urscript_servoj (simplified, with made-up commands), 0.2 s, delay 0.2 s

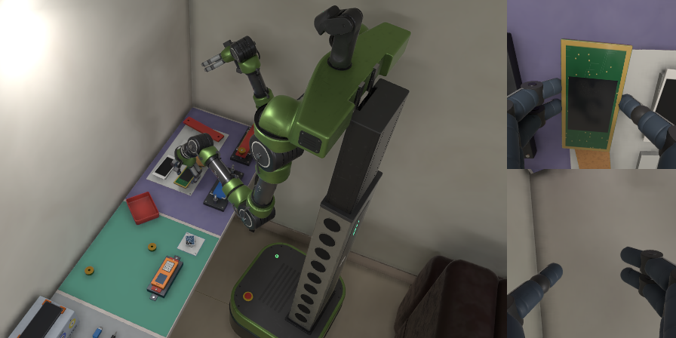R joints -12 22 132 -42 -110 -91, 603 -184 1227, 73 14 -67, -5 99 16, 58, tips 0 -38 146, 12 37 147, -12 37 147. L joints -19 2 101 -17 -67 -153, 520 101 870, -1 0 -100, 99 11 -1, 54, tips 0 35 145, 12 -36 146, -12 -36 147. Torso joints 689. Base. Camera -318 1097 2445, 31 -57 -76, -84 -54 7
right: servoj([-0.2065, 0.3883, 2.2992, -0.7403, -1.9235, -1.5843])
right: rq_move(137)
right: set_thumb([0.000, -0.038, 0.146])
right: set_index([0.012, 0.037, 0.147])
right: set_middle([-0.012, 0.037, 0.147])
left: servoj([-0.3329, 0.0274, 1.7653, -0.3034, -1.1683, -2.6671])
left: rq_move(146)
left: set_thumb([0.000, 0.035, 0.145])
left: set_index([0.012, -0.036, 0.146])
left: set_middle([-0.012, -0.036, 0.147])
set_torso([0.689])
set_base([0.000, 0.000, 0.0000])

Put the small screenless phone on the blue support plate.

right: servoj([-0.2065, 0.3884, 2.2982, -0.7402, -1.9231, -1.5839])
right: rq_move(138)
right: set_thumb([0.000, -0.039, 0.146])
right: set_index([0.012, 0.037, 0.146])
right: set_middle([-0.012, 0.037, 0.146])
left: servoj([-0.5701, -0.1303, 1.9978, -0.4598, -1.3383, -2.4247])
left: rq_move(176)
left: set_thumb([0.000, 0.022, 0.142])
left: set_index([0.012, -0.024, 0.144])
left: set_middle([-0.012, -0.024, 0.145])
set_base([0.000, 0.000, -0.0001])
